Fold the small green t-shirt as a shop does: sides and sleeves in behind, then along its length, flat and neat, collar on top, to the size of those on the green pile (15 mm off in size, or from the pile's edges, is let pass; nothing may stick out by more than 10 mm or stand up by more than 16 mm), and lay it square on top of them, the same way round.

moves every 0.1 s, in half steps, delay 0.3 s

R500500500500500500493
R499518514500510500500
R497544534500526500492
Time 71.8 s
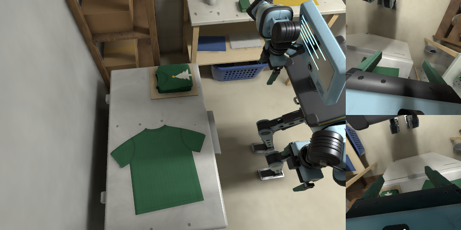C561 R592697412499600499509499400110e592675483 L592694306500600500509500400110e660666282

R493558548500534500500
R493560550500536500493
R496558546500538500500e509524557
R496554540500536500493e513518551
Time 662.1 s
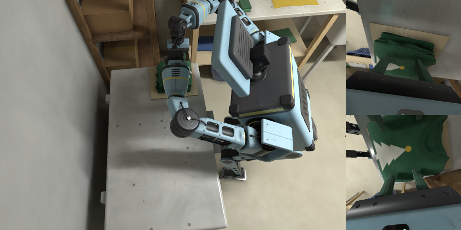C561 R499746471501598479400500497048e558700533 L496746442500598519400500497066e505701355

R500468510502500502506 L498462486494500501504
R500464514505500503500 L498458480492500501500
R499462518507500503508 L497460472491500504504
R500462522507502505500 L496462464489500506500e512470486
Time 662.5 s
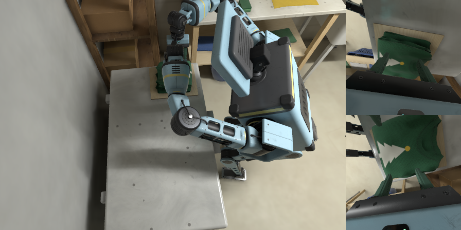C561 R499738473500598480400500497068e558698532 L495737440499599516400500497078e507697356

R501464526507502507507 L495466458489498506504e513468479
R503468530507500505500 L494470454491498506500
R503472528507500505506 L494476456491500504504
R502480522507500503500e515486503 L498484464492500503500
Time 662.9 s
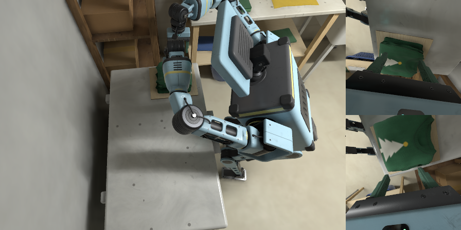C561 R499730477497599485400496498083e561694532 L495729432496600509400496497086e509690353

R501484518505500503500 L497490472494500503500
R502492510 L497496484
R501498504 L499500494
hold
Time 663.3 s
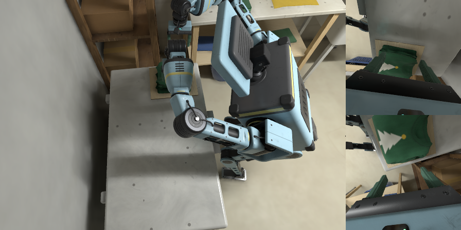C561 R500725482494599489400494498089e563692533 L494725425493600504400493497090e510688349

hold
R498508500500500498492
R496518501498500498484
R494526501498500498500
R494528501497500496491
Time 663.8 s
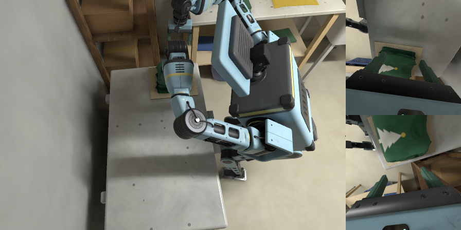C561 R500725483493599489400493498089e564692533 L494725423493600503400493497090e510688348

R492534499497500494500
R492538499497500494492
R494540501497500494500
R496542503497500496491
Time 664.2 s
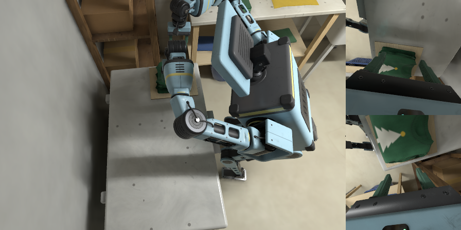C561 R499730483496599488400495498064e563694533 L494725423493600503400493497090e510688348

R496544503495500497500
R498544500496500499492e501514506
R498542500
R500538500500500500491
